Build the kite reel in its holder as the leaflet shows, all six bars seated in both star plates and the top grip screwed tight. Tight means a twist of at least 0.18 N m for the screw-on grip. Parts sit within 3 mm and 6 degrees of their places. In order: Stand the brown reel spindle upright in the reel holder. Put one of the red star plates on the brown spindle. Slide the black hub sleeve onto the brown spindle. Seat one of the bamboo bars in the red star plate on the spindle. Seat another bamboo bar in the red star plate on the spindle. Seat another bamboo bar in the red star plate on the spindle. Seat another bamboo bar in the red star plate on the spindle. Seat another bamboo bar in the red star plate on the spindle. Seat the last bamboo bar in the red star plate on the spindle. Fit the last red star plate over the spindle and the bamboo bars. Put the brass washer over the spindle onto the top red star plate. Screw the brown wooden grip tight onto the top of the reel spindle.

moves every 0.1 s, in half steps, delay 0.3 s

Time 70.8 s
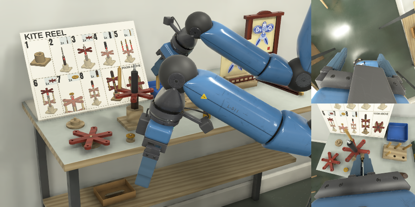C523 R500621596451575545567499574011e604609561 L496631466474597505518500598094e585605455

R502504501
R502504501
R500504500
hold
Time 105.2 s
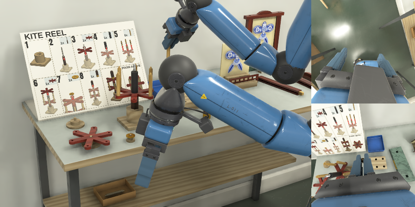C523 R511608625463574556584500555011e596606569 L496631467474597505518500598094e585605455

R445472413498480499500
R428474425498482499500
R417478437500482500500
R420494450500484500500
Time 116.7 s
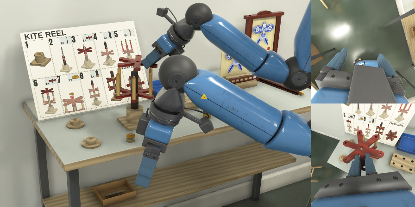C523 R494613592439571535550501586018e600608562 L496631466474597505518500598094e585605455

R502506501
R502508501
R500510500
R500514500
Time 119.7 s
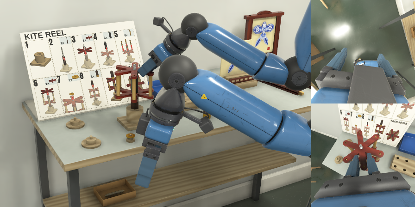C523 R492621596439571535550501587031e602608562 L496631466474597505518500598094e585605455

R506488496
R513476491500500500516
R522454486
R524438483
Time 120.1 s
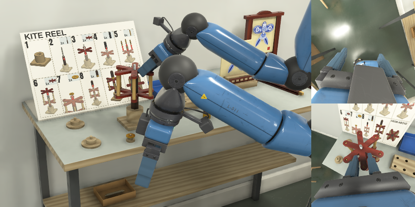C523 R493620596439571535550501587029e602608562 L496631466474597505518500598094e585605455

R521442479500498500500
R519460476500496500500
R525510468500496500500
R532558458500494500500
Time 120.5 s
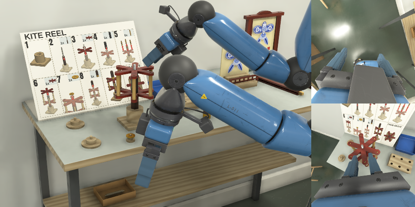C523 R497610592438571535550501587040e602608562 L497631466474597505518500598094e585605455

R525582452500492500500
R510588452500492500500
R489590454500492500500
R472590457500492500500
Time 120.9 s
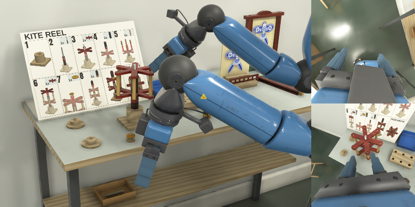C523 R503615584437571532546501589045e609610560 L496632467474597505518500598094e585605455

R454584462500492500500
R441576467500492500500
R440566473500494500500
R448554479499496502500
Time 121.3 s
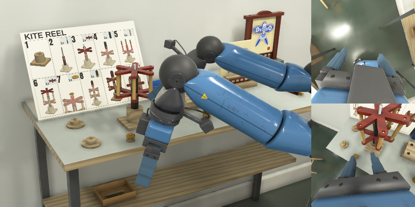C523 R499635575435571529541500591045e616610559 L497631466474597505518500598094e585605455

R462536486499496502500
R475520492
R488510497
R496506500
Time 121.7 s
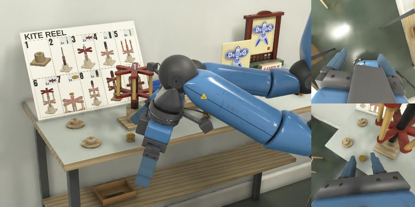C523 R487649569434571526537500593045e606609558 L496631466474597505518500598094e585605455

hold
hold
R500500500
hold
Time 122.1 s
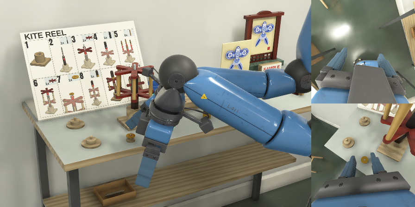C523 R484652569434570526536500593045e603609558 L497631466474597505518500598094e585605455

hold
hold
R496510503
R492522503
R489534504
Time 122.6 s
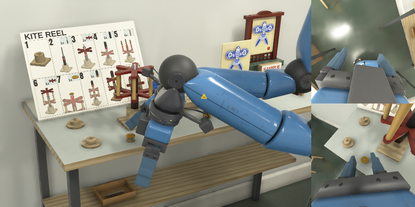C523 R484652569434570526536500593045e603609558 L496631466474597505518500598094e585605455

R487538505
R489532504
R494522504
R497510501
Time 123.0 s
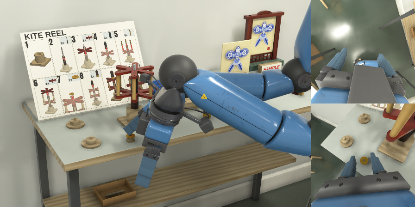C523 R483658569434570526536500593045e601608558 L497631466474597505518500598094e585605455

hold
R500498500
R500498500501498498478
hold
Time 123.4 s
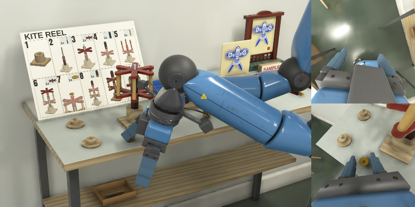C523 R481662570434570526536500593045e599608558 L496631467474597505518500598094e585605455

R500500500500500500500
hold
hold
hold
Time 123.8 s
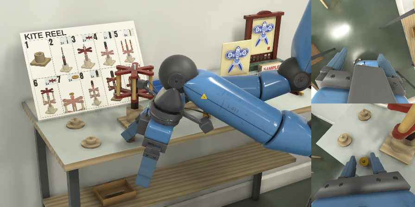C523 R481661570434571525535500594044e599608558 L496631466474597505518500598094e585605455

R500494500
R500470500500500500494
R502442501
R501414503
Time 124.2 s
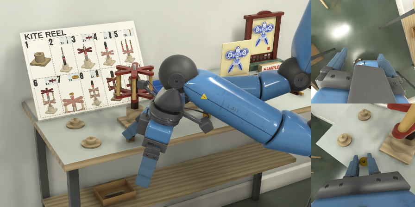C523 R481662570434571525536500593027e599608558 L497631466474597505518500598094e585605455

R501398503500502500500
R501392503
R501392503
R499392502
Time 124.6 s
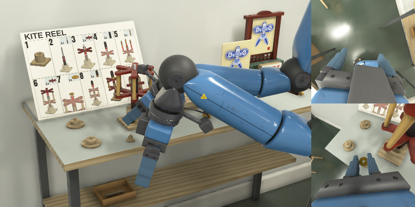C523 R481647570434571525536500593027e600608558 L496631467474597505518500598094e585605455

R499394506500504500500
R507406530500512500500
R514422558500520500500
R520434579500528500500
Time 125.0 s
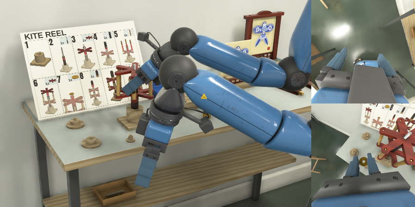C523 R481623571434571526537500593027e597607558 L496631466474597505518500598094e585605455

R523444589500532500500
R521468584501532498500
R519496571501528498500
R512526544502516501500
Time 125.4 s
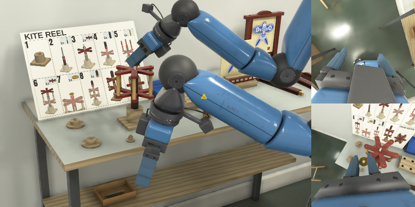C523 R485607584439571536552501586027e591605560 L497631466474597505518500598094e585605455

R505544518502506501500
R503536504
R503518499
R501506498
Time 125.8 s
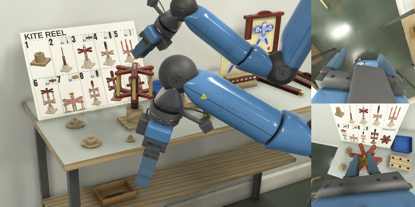C523 R488608597446571546565500576027e589605562 L496631467474597505518500598094e585605455

R498504499
hold
R500500500
hold
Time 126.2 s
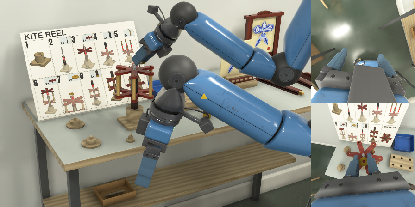C523 R489612597446571546565500576027e591606562 L497631466474597505518500598094e585605455

hold
R496500503
R491502509
R483502516
R478502518
R481500515
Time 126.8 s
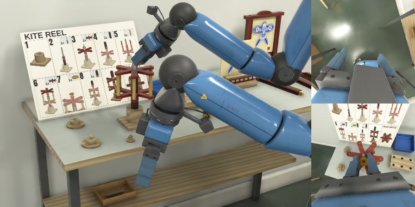C523 R488612597446571546565500576027e591605562 L497631466474597505518500598094e585605455

R488500510
R496502505
R499504502
hold
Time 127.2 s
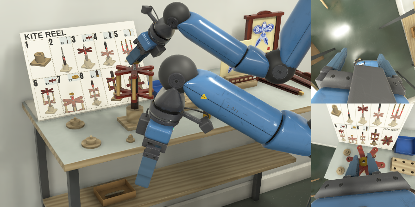C523 R484613601446571546565500576027e588604563 L496631467474597505518500598094e585605455

R502502501
hold
hold
R500500500
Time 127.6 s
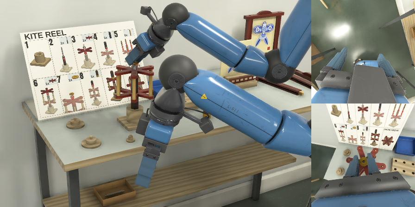C523 R483614601446571546565500576027e587604564 L497631466474597505518500598094e585605455

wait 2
R501500498
R501500498501500498500
R501500498
R500502500
hold
R500504500
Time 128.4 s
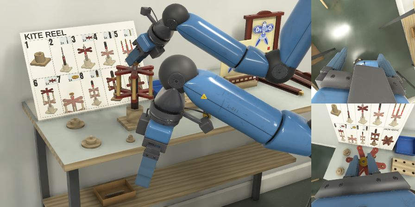C523 R483614601447571546565499576027e587604564 L496631467474597505518500598094e585605455

R501506498
R503508499
R502508501
R500508500
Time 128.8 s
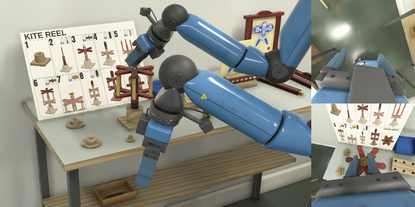C523 R483615601447571546565499576027e587604564 L496631466474597505518500598094e585605455

R500506500
hold
R500500500
hold
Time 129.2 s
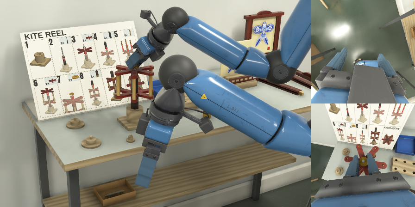C523 R484617601447571546565499576027e588604563 L496631466474597505518500598094e585605455

hold
R500498500500500500517
hold
hold
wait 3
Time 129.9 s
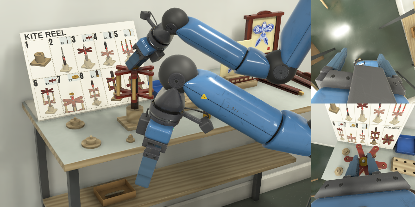C523 R483617601447571546565499576027e588604563 L496631466474597505518500598094e585605455

hold
R504492495
R511480492
R514464489
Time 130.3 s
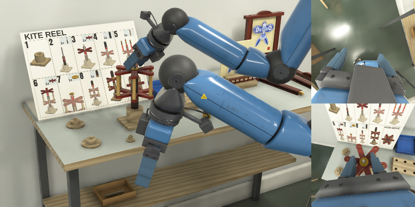C523 R483617601447571546565499576044e588604563 L496631466474597505518500598094e585605455

R515452487
R509450491
R502456496
R500474500
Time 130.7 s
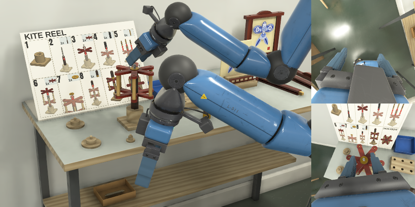C523 R486611599447571546565499576044e589605563 L496631467474597505518500598094e585605455

hold
hold
hold
hold
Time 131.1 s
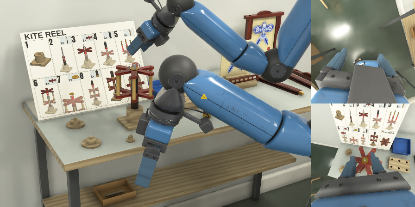C523 R486604598447571546565499576044e586603563 L496631466474597505518500598094e585605455

R500496500 L500496500
R500486500e500488500 L500488500e500488500
R500474500e503474499 L500474500e500472500
R500462500e503462499 L500462500e500462500
R503452499e498458499 L502452501e498458499
R502446501e496456500 L503446499e496458500
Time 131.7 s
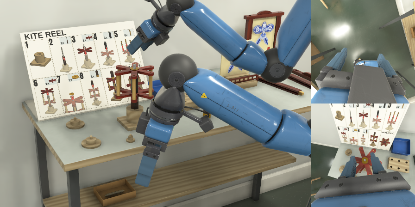C523 R486602599447571546565499576044e585602563 L496630466474597505518500598094e585604455

R500452500e497458501 L500452500e497458501
R500460500e500460500 L498460499e500460500
R500462500e503462499 L500460500e500460500
R500462500e503460499 L500460500e500460500
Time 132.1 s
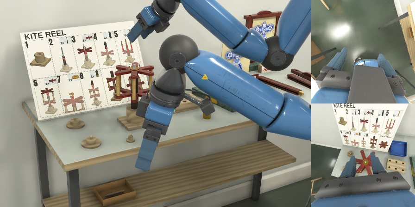C523 R486592599447571546565499576044e585593563 L497620466474597505518500598094e585595455

R500460500e503460499 L500460500e500458500
R503458499e502460501 L500458500e500458500
R503458499e500460500 L502456501e500460500
R500460500e500460500 L500458500e500460500
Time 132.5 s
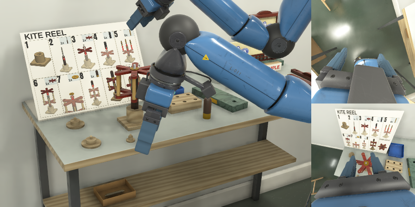C523 R486583599447571546565499576044e585584563 L496611466474597505518500598094e584586455

R500460500e502460501 L500462500e500460500
R500462500e503460499 L500464500e503460499
R500468500e507462499 L500470500e504460500
R500480500e507472499 L500480500e504472500
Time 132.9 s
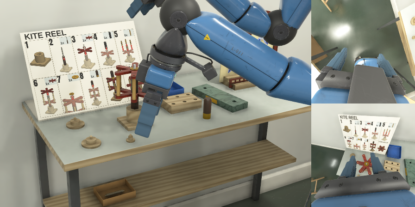C523 R486574598447571546565499576044e585575563 L497602467474597505518500598094e584577455

L503492499
hold
hold
hold
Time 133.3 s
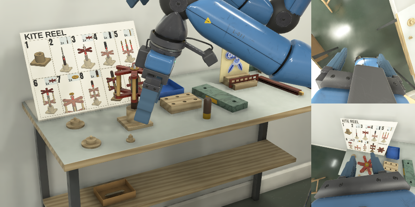C523 R486568598447571546565499576044e586567563 L496595467474596505518500598094e585568455

hold
R508506502498502499500
R518518504495504497505
R531536509489508495500
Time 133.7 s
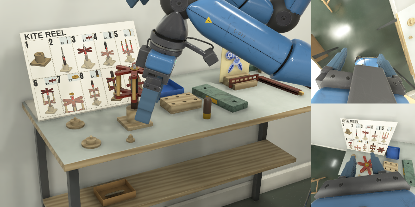C523 R486568598447571546565499576044e586567563 L497595466474597505518500598094e585568455

R546554511486510491500
R557570515484514488497
R565580516480516486500
R568584515478516485500
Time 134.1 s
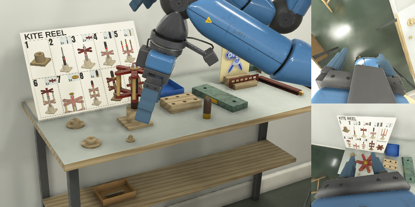C523 R490572599450574545568501574049e588568563 L497595466474597505518500598094e585568455

R568584515478516485500
R568582515478518485500
R568582515478518485500
R568582515478516485500
